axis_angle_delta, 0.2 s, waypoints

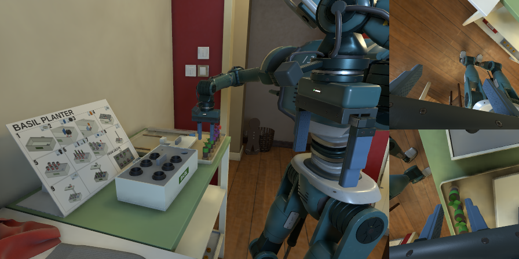R 326 -294 114, 0 1 -100, 91 -41 0, 39. L 253 329 293, 0 -1 -100, 0 -100 1, 110. Base. Camera 490 643 447, -12 -95 -30, -99 12 0

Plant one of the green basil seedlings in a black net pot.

right position: 0.0 0.0 -0.9; rotation: 0.26 -0.66 0.71 0.3
